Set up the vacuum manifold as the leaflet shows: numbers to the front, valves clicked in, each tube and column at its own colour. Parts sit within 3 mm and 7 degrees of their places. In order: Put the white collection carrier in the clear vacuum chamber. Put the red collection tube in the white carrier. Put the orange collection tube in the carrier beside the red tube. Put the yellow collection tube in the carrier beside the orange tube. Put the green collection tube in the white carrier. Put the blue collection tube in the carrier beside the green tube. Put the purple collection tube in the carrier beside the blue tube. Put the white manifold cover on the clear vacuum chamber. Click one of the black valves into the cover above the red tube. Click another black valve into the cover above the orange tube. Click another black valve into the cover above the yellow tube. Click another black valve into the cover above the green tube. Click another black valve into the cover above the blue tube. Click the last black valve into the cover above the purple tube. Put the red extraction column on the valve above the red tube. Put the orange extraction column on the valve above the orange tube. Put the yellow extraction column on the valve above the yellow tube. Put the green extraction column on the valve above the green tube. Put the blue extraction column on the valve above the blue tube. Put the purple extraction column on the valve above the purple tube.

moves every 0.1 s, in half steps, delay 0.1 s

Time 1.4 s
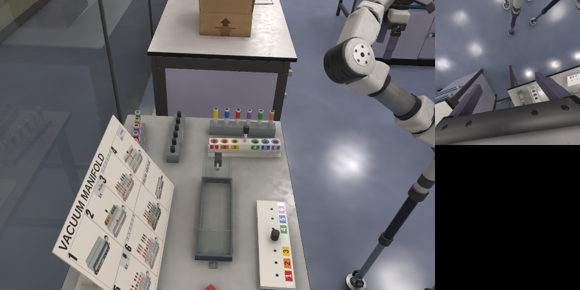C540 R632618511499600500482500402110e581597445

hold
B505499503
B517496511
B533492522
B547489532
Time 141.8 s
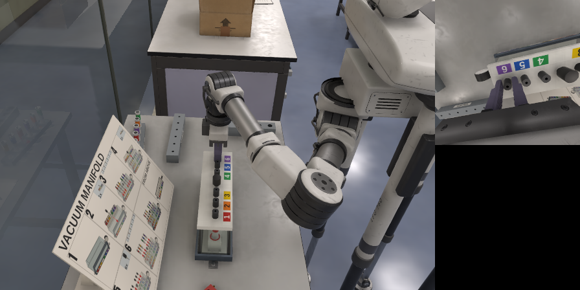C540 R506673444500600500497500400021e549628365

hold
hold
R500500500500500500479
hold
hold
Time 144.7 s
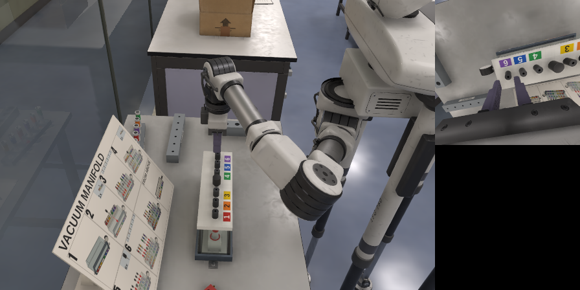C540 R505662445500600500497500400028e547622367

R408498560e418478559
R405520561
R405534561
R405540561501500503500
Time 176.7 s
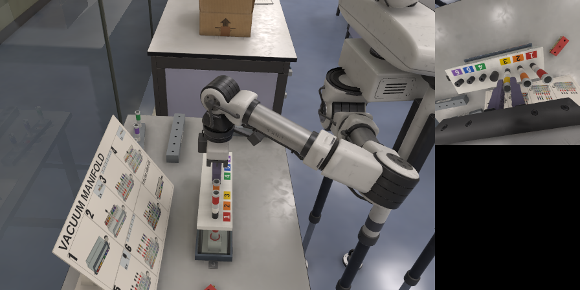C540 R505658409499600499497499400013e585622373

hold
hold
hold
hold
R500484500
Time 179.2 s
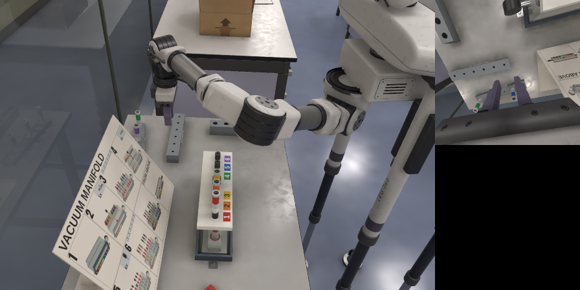C540 R469665476500600500497500400028e527614406

R431526586
R431526586499500502500
R428526587
R428526587
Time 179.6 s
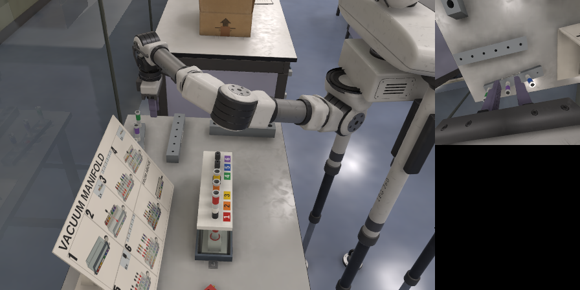C540 R453671496500600499497499400028e514618424

R427528584
R429532580
R435536572
R456538549
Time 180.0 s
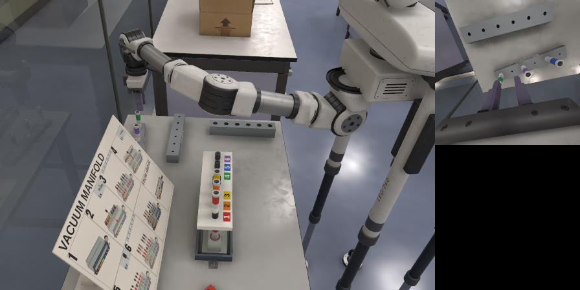C540 R439676512500600500497500400028e505624447

R476534524
R490522506
hold
hold
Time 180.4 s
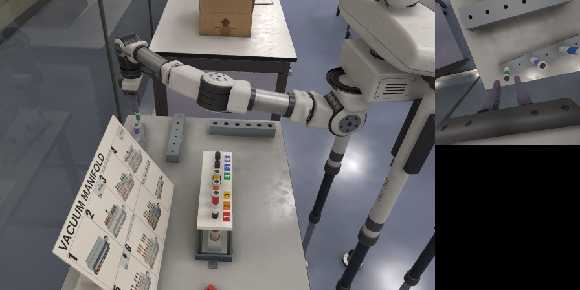C540 R435682517499600500497500400028e503628458

hold
R501518498
R500536500
R502550501
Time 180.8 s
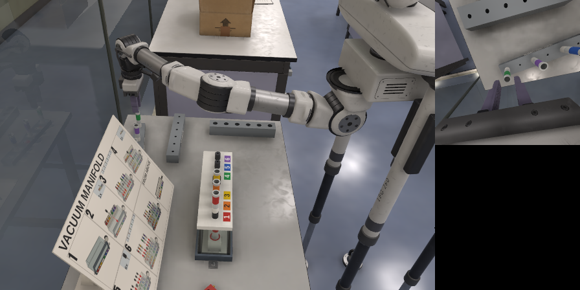C540 R435683518499600500497500400028e503629458

R500544500
R501530498
hold
hold
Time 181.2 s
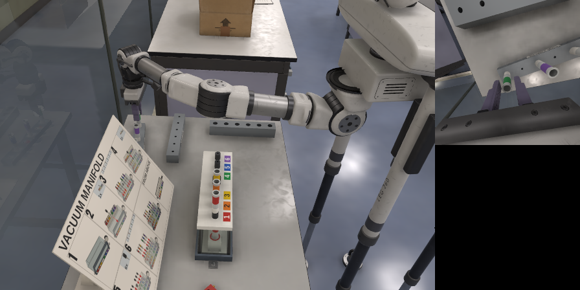C540 R435692518499600500497500400028e503633457

R500498500500500500472
hold
hold
hold
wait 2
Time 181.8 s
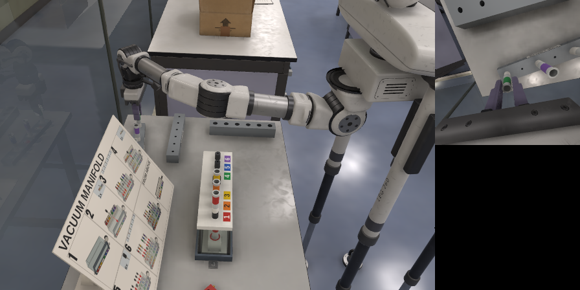C540 R435691518499600500497500400015e503633457

hold
hold
R500484500
R500462500
R500426500
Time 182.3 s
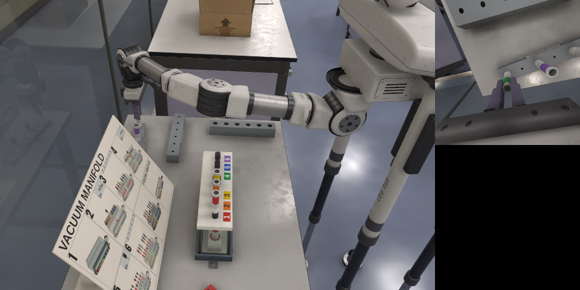C540 R435691518499600500497500400014e503633457

R502400496
R511388483
R527396465
R545416440e523442422
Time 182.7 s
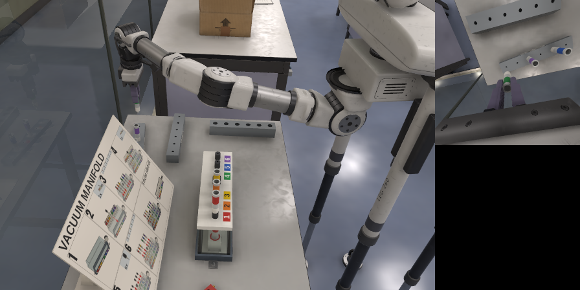C540 R437670516499600500497500400014e504624457

R559438422
R569458412
R573472407
R575480404
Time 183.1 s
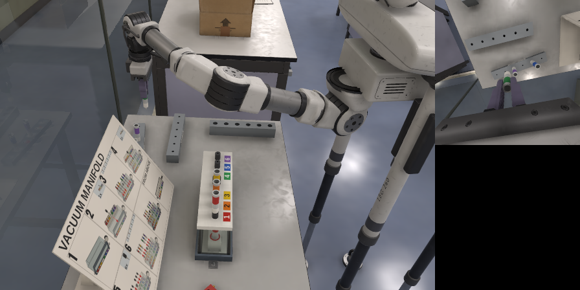C540 R448659500498600500497500400014e510614438

R575484404
R575484404
R575484404
R575486404
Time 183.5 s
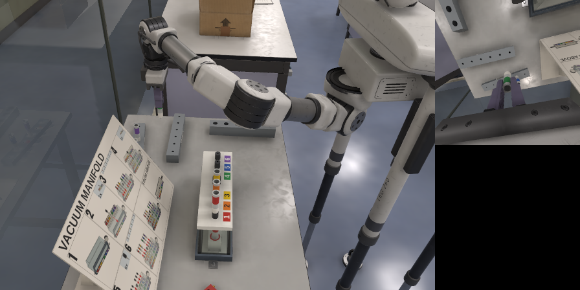C540 R463655481498600499497499400014e521610416

R575486404
R575486404e587492419
R575484404e593492425
R575484404
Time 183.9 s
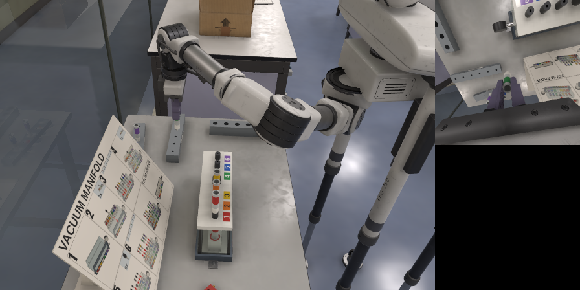C540 R478652462498600499497499400014e537608398

R575484404
R573486403
R573486403
R574488405
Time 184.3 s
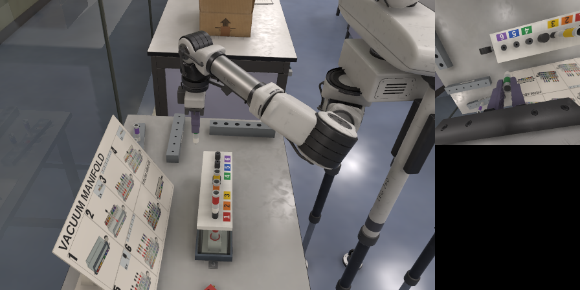C540 R492649443499600499497499400014e557609385

R569492412
R553502433
R531512458e551512484
R515514481e526504493
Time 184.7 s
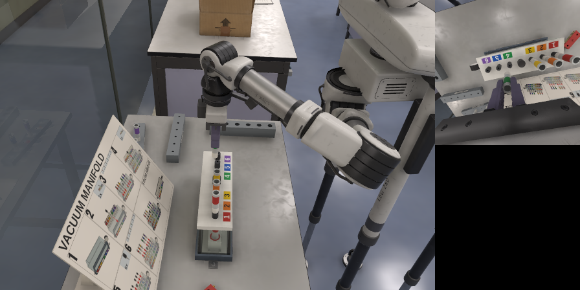C540 R504648428499600499497499400014e575613377

Re511502497
R501502498
hold
hold
hold
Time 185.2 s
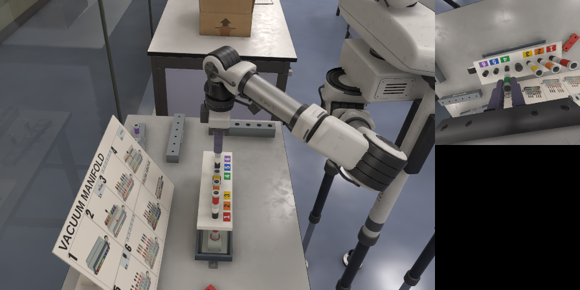C540 R505650426500600499497499400014e578614376

hold
R499510502
R499520502
R499528502
R500528500
R500526500
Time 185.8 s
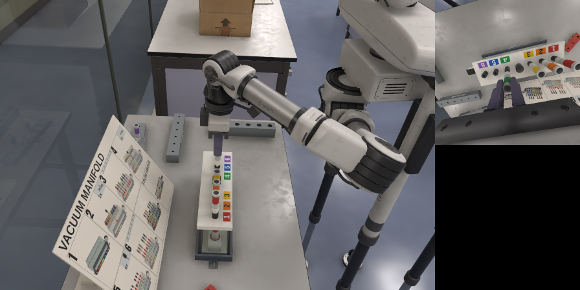C540 R505653426500600499497499400014e578616376

R500522500
R502514501
R500506500
hold
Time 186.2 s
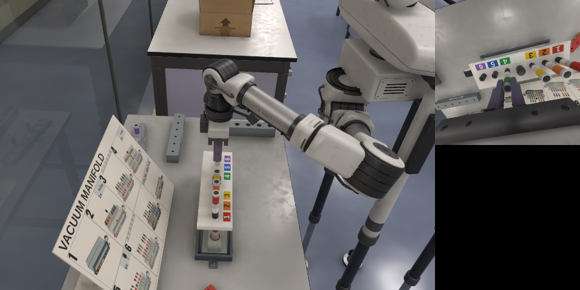C540 R505657426500600499497499400014e578618375

hold
R500504500
R500506500500500500510
R500506500500500500509
hold
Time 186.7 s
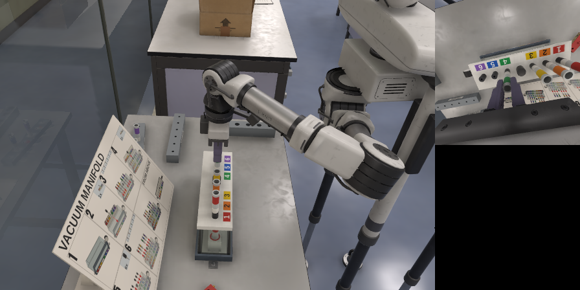C540 R505658426500600499497499400014e578618375

hold
hold
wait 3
R500490500
R500478500
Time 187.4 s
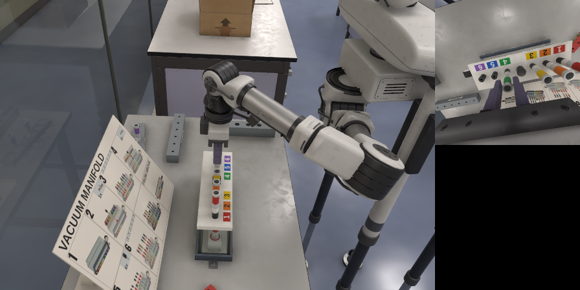C540 R505659426500600499497499400023e578619375

R500460500
R498450499
R498452499
R498466499
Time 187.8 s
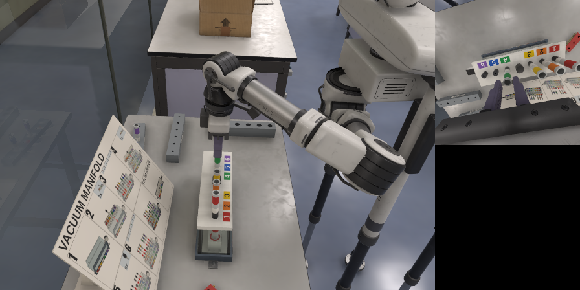C540 R505652426500600499497499400023e578616376

R500484500
hold
hold
B500501499
B501506493
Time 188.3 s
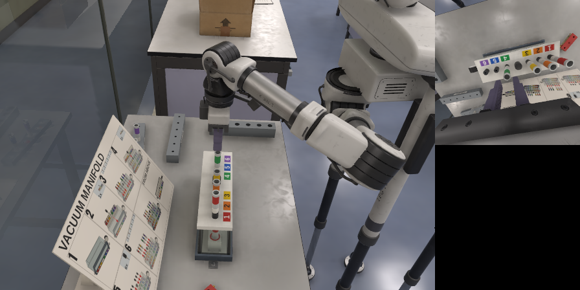C540 R505647426500600499497499400023e577614376

B501515483
B502525471
B503532463
B504534461
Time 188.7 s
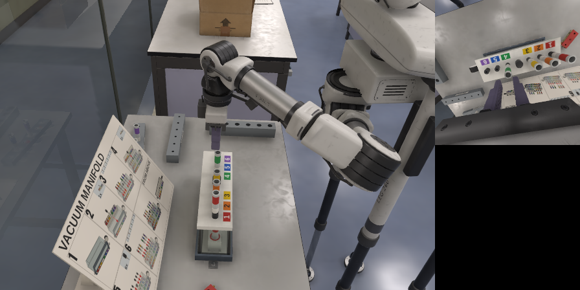C540 R504647427500600499493499400023e574614375

B503530465
B502522474
B501511486
hold
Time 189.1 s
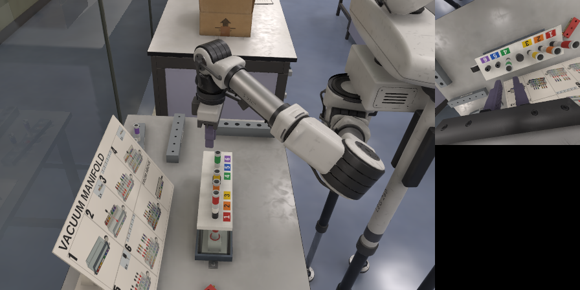C540 R500647429500600499484499401023e565614371

hold
hold
hold
hold
